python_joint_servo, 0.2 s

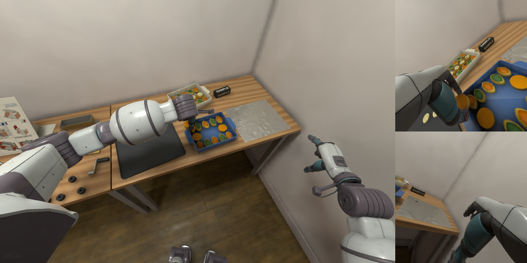R joints -15 27 19 129 26 -35 8, 516 -413 936, 55 -1 -83, 83 -2 55, 86, tips 21 -14 152, 22 130 153, 9 54 93. L joints 54 40 -62 115 19 -91 79, 635 132 903, 0 -1 -100, -95 -32 0, 27, tips 21 -25 153, 22 -89 155, 9 -54 83. Torso joints 548. Base. Head 9 53. Camera 129 12 1518, 59 9 -80, 15 -99 0
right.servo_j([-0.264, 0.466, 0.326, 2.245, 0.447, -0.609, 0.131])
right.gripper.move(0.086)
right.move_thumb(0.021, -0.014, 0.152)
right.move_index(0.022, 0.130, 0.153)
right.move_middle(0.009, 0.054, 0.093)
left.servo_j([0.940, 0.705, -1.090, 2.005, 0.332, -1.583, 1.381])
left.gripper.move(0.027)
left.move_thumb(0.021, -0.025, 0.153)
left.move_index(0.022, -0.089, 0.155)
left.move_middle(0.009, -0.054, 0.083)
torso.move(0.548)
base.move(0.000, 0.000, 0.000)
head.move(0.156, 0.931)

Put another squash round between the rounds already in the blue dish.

right.servo_j([-0.265, 0.467, 0.326, 2.244, 0.450, -0.606, 0.131])
left.servo_j([0.947, 0.565, -1.118, 1.953, 0.258, -1.735, 1.492])
left.gripper.move(0.012)
left.move_thumb(0.021, -0.029, 0.152)
left.move_index(0.022, -0.086, 0.154)
left.move_middle(0.009, -0.054, 0.084)
